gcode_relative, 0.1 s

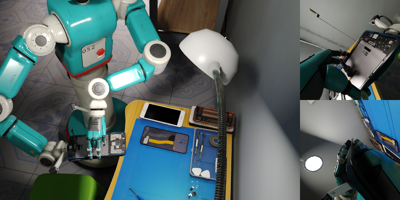R 369 -175 167, 28 37 88, 52 72 -47, 20, tips 36 69 49, 18 96 62, 3 102 67, -12 96 64, -26 81 57. L 368 -168 131, 17 -13 -98, -76 61 -21, 46, tips 12 7 77, 14 -72 81, 3 -25 71, -8 -70 81, -14 -26 39. Camera 756 -271 782, -50 39 -77, 62 79 0

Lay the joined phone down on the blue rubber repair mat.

T2 G91 G1 X0.8 Y-0.7 Z-1.9 A0.0 B0.0 C0.0 S31.0
T2 M100 (middle) 0.0 -0.9 1.4
